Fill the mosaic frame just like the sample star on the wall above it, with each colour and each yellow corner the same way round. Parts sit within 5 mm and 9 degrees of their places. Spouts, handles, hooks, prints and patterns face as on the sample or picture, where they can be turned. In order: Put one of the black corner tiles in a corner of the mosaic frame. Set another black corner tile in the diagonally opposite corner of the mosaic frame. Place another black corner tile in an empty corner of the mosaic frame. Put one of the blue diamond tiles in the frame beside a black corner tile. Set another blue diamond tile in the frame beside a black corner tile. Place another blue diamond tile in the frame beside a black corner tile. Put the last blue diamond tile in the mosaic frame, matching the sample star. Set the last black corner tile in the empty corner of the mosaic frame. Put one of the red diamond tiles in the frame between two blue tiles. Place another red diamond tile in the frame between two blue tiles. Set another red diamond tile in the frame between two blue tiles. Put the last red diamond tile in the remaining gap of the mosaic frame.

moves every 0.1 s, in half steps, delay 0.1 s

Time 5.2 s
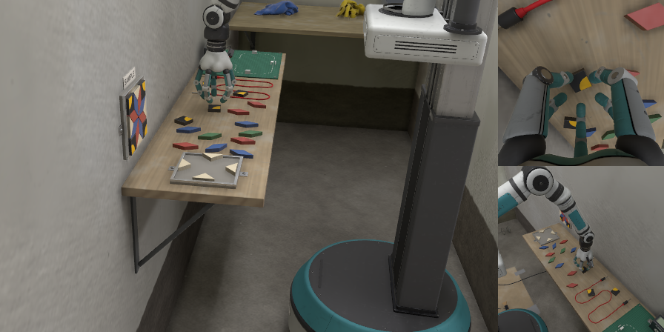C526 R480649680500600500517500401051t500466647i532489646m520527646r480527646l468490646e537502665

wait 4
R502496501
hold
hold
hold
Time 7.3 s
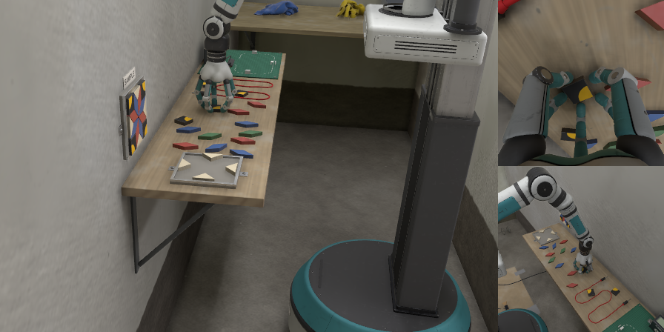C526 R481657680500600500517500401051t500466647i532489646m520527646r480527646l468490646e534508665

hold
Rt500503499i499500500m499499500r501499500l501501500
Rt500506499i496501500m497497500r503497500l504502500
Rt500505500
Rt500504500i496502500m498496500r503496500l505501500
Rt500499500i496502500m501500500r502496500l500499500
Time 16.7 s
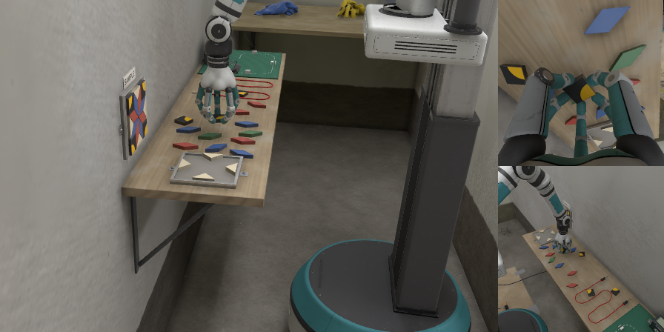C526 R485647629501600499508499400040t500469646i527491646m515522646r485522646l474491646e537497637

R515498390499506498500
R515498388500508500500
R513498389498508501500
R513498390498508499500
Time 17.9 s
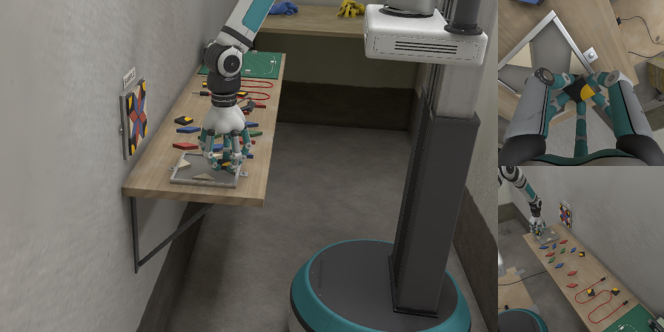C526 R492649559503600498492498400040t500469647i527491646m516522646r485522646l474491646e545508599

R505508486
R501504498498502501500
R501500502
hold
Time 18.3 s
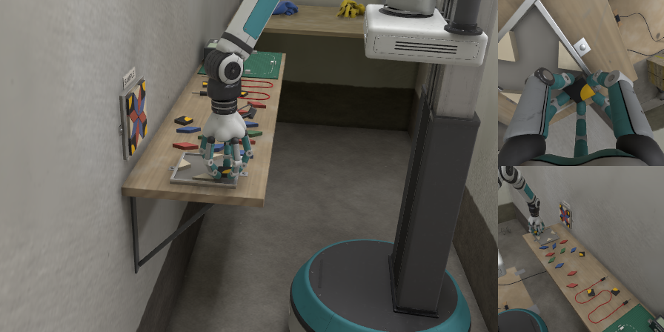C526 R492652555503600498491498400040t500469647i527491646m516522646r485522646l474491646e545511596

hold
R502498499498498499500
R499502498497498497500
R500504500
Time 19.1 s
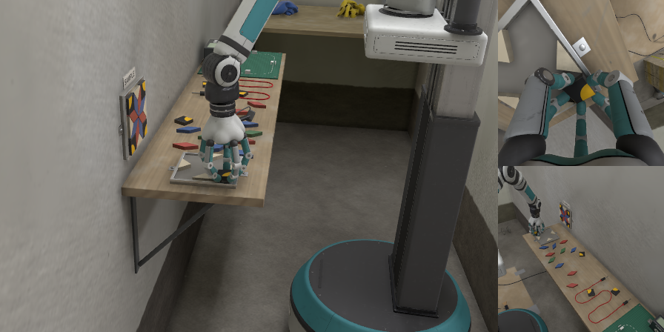C526 R492653555505600496492497400040t500469647i527491646m516522646r485522646l474491646e544513596

R505498496
hold
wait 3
Rt500505499i495501499m500497500r500496499l505500499
Rt500502500i498500500m500499500r500499500l502500500
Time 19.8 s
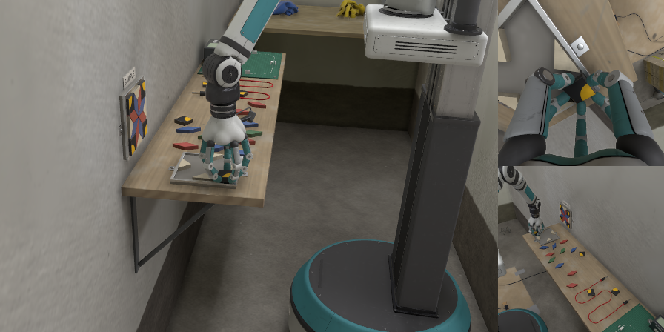C526 R492654554505600496492497400040t500469647i527491646m516522646r485522646l474491646e544513596

Rt500499500i500500499m501500500r500501500l499500500
Ri501500500m501500500
Rt500499499i501500499m501501499r499501499l499500499
Ri501500500r499501500
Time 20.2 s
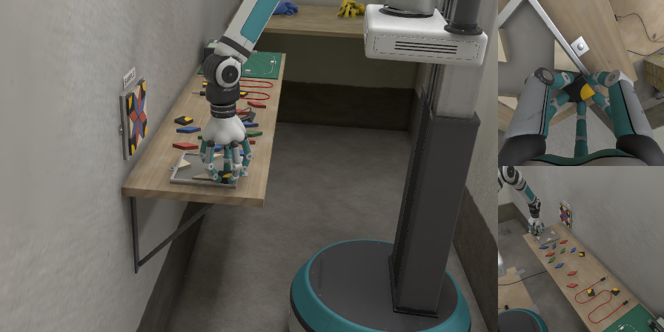C526 R492654554505600496492497400042t500468647i528491647m516523647r485523646l473491647e544513596

Rt500497500i503499500m502503500r497502500l497499500
Ri504498500m503504500r497504500l496499500
Rt500499500r497504500
Rr497503501l497499501
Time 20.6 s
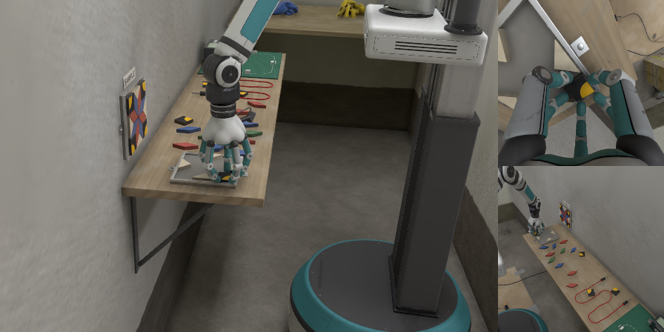C526 R492653554505600496492497400048t500465647i530490647m518525646r483525646l470490646e544513596

hold
Ri501500500l499500500
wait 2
R502490501i499500500
R503482503
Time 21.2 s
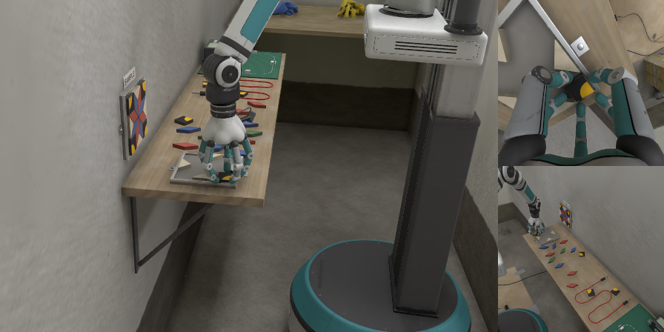C526 R492653554505600496492497400052t500466647i533489646m520527646r480528647l468489646e544513596

R502476514
R498476530
R493478558
R490482584
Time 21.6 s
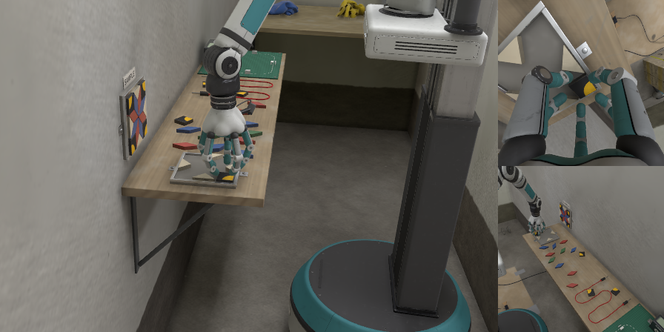C526 R492649559505600496492496400052t500466647i532489646m520527646r480528647l468489646e544509598

R489486605
R487492618502500501500
R487496624
R487498624
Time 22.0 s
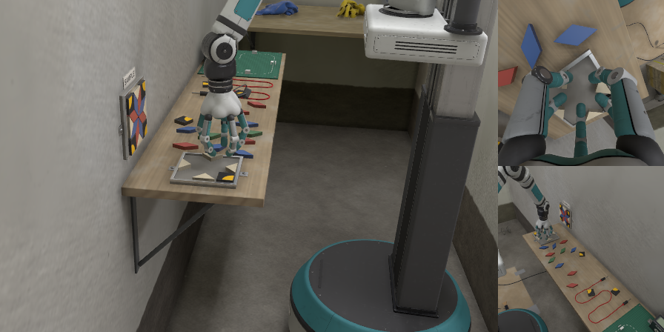C526 R489647582505600497492497400052t500466647i532489646m520527646r480528647l468489646e542503609

R488498624501500502500
R486496622
R486496622
R486498622502500501500
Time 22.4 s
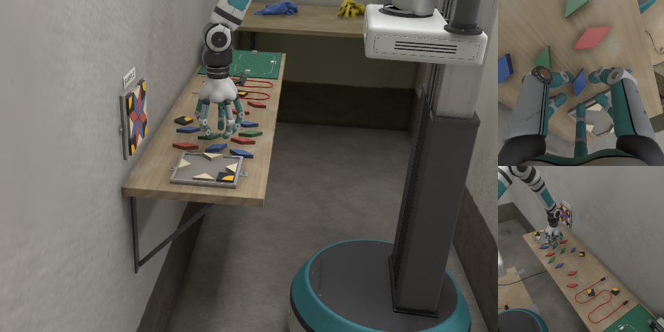C526 R486647608504600496492497400052t500466647i532489646m520527646r480528647l468489646e538499623

R486498622
R487498624
R487498624502502501500
R486498622
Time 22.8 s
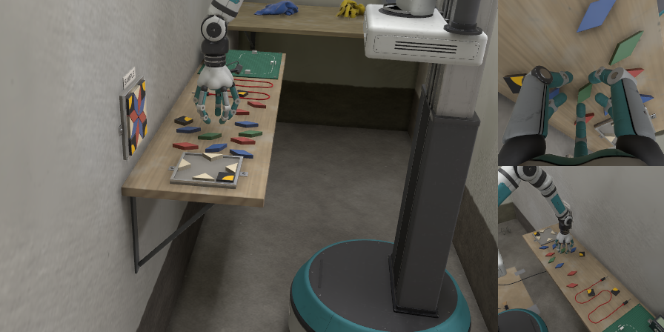C526 R483647635503600497492497400052t500466647i532489646m520527646r480528647l468489646e536498638

R486498622502500501500
R486498622
R486498622
R486498622502500501500
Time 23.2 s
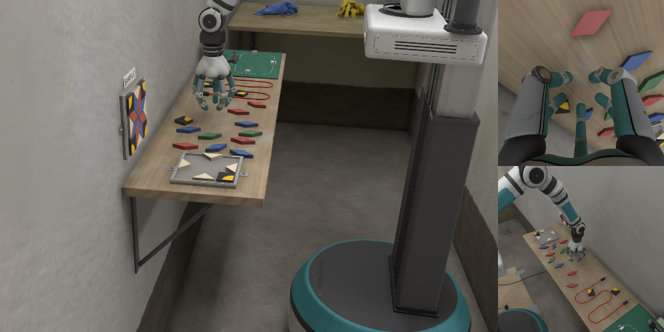C526 R480647662503600498492498400052t500466647i532489646m520527646r480528647l468489646e536500653

R487498624
R488498622
R486500622501500502500
R486498622
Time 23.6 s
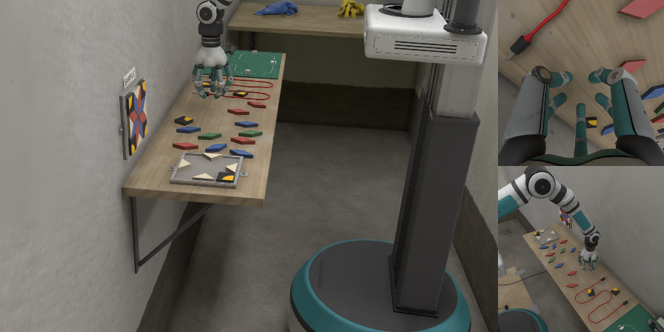C526 R477647688502600498492499400052t500466647i532489646m520527646r480528647l468489646e536504667

R486498622502500501500
R486498622
R486502622503500503500
R485504620
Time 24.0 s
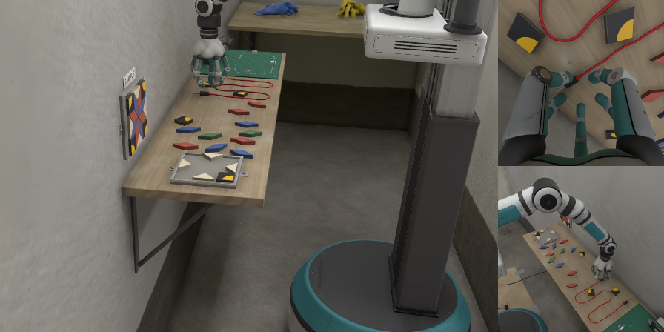C526 R473647715501600499492499400052t500466647i532489646m520527646r480528647l468489646e538512680

R486510608
R490514592
R493516564
R496514538
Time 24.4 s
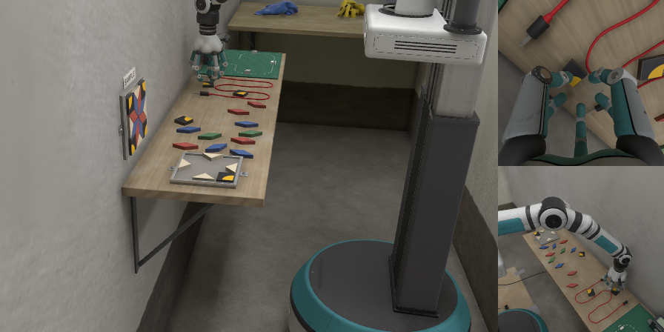C526 R471650737501600499492499400052t500466647i532489646m520527646r480528647l468489646e539525691

R498510517
R501506504
hold
hold
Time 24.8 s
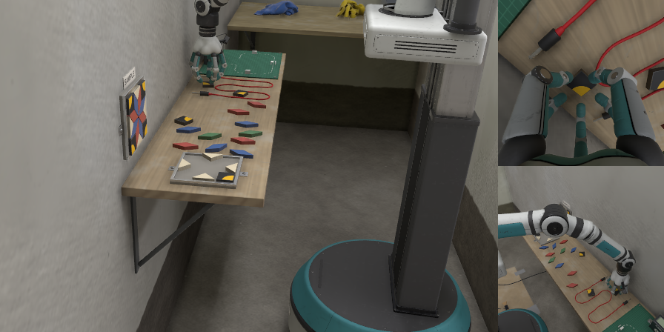C526 R470652741500600500492500400052t500466647i532489646m520527646r480528647l468489646e539531693

hold
R502498499
hold
R502502499
R503508497
R503514497
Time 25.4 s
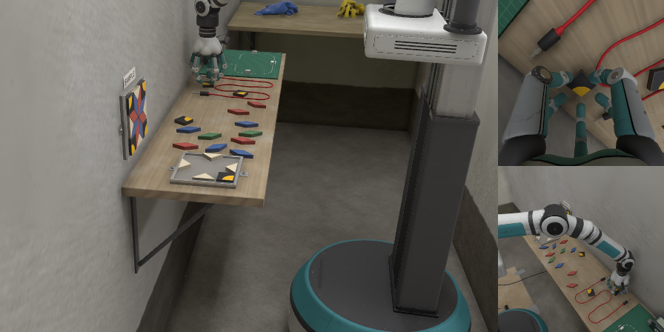C526 R470653741500600500492500400052t500466647i532489646m520527646r480528647l468489646e539532693

R501516498
R502512499
R502508499
R502504499
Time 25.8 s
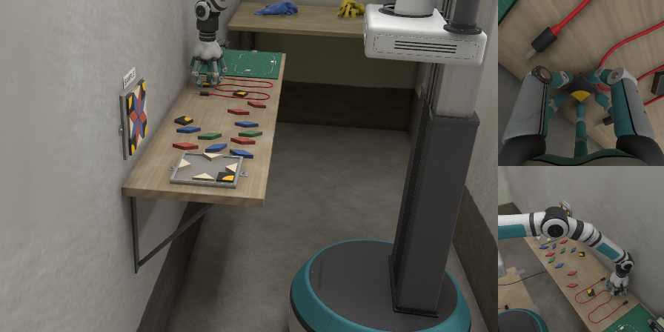C526 R470656741500600500492500400052t500466647i532489646m520527646r480528647l468489646e539534693

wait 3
R502498499
Rt500502500i499501500r501498500l501500500
Rt500505500i496502500m498497500r503496500l504501500
Ri496502500r503496500
Rt500505500i496502500r503496499l504501500
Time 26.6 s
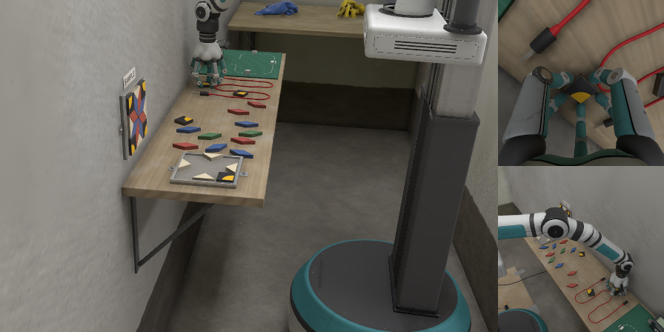C526 R470657741500600500492500400049t500468647i531490646m519527646r481526647l469490646e539535694

Rt500499500i500499500m498497500r501499499l504502500
Rt500499500i500499500m498497501l504502501
Rm498497501l504502501
Rm497496500l505501500
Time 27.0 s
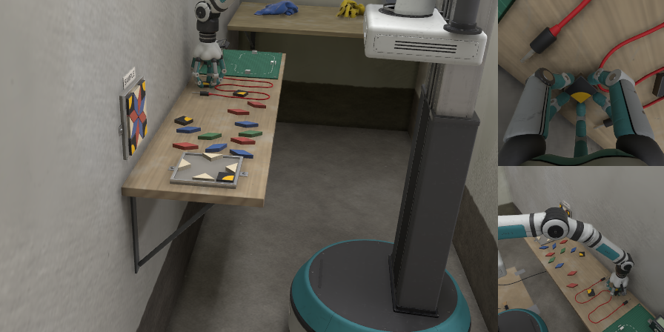C526 R470657741500600500492500400045t500468647i530490647m517523646r482525647l473491647e539535694

Rm497495500l502500499
Rm498497500l501500499
Rt500505499i494502498m497496498r503496499l506502498
Rt500506498i492503497m497495497r504495498l509503497
hold
Rm497495497
Rl507501497
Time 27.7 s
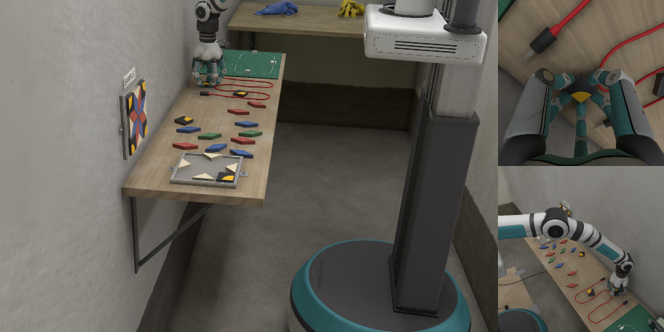C526 R470657741500600500492500400041t500470647i529490647m515521647r483524646l476493647e539535694

Rr502495498
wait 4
R501496498
hold
hold
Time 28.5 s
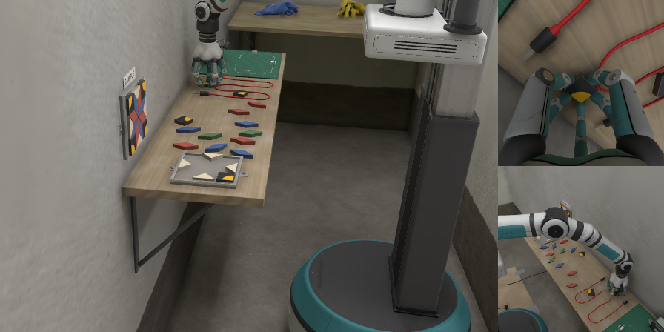C526 R470657741500600500492500400040t500469647i529490647m514521647r483524646l476493647e539535694

hold
R502488499
R501476498
R503466487501504502500m498494497
R504464470500510500500
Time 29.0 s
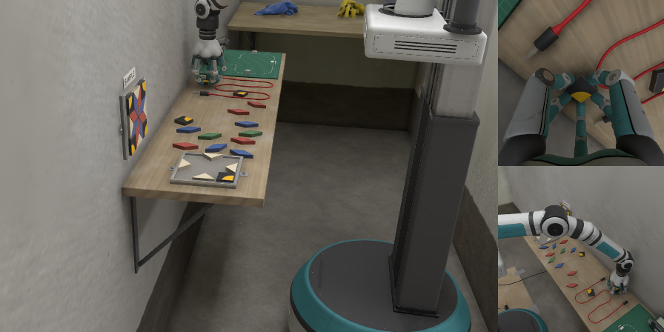C526 R470654740500600500491500400040t500469647i529490647m514521647r483524646l476493647e539533693

R501466444500518500500
R502472416500524500500
R502482396502532499500
R502490385502536499500
